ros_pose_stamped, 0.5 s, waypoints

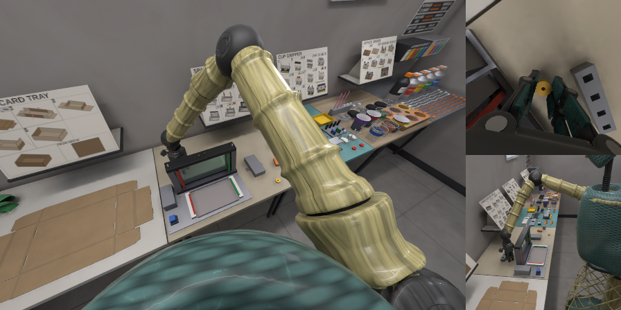R 705 162 51, 0 0 -100, 85 -52 0, 25. Base. Head -11 48. Camera 128 -15 761, 65 -13 -75, -19 -98 0
pose: {position: {x: 0.7050, y: 0.1622, z: 0.0511}, orientation: {x: 0.873, y: 0.488, z: -0.001, w: 0.002}}
gripper: {position: 0.0249}
base: {forward: 0.0000, left: 0.0000, turn_left: 0.000}
head: {pan: -0.191, tilt: 0.841}

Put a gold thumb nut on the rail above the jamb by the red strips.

pose: {position: {x: 0.6915, y: 0.1651, z: 0.2275}, orientation: {x: 0.895, y: 0.446, z: 0.000, w: -0.001}}
gripper: {position: 0.0157}
base: {forward: -0.0001, left: 0.0000, turn_left: 0.000}
